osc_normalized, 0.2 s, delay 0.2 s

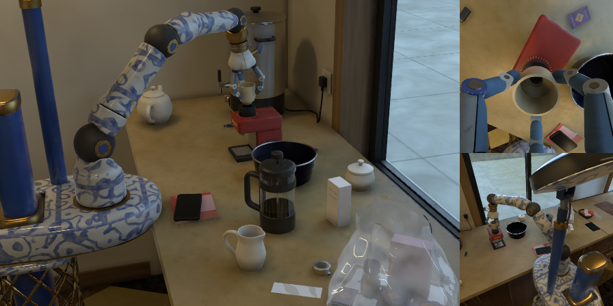R 577 324 236, 16 10 -98, 5 -99 -9, 53, tips 0 -34 146, 29 17 146, -30 17 146. Base. Camera 75 -1604 877, 20 89 -40, 97 -23 -4

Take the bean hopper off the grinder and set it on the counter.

[0.000, 0.000, 0.000, 0.000, 0.000, 0.000, 0.46, 0.000, 0.000, 0.000, 0.000, 0.000, 0.000, 0.000, 0.000, 0.000, 0.000, 0.000, 0.000]
